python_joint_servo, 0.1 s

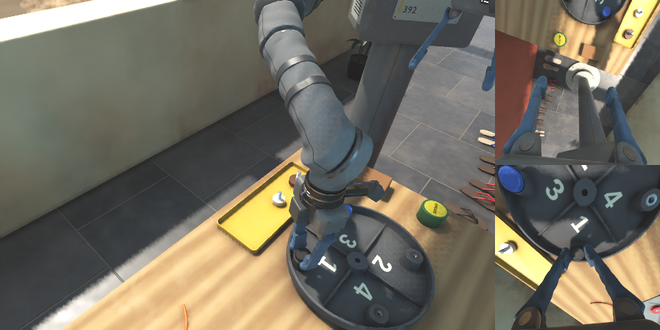R joints 84 33 -102 52 -111 90 61, 677 -347 849, 0 0 -100, 94 34 0, 28. L joints 112 9 -92 99 -103 107 -154, 411 -66 1101, 0 0 -100, -51 -86 0, 124. Camera 1055 -490 1397, -75 4 -66, 0 100 7
right.servo_j([1.474, 0.583, -1.775, 0.900, -1.935, 1.573, 1.073])
right.gripper.move(0.028)
left.servo_j([1.948, 0.155, -1.603, 1.736, -1.790, 1.862, -2.696])
left.gripper.move(0.124)

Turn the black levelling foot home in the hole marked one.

right.servo_j([1.474, 0.583, -1.775, 0.900, -1.936, 1.573, 1.082])
right.gripper.move(0.054)
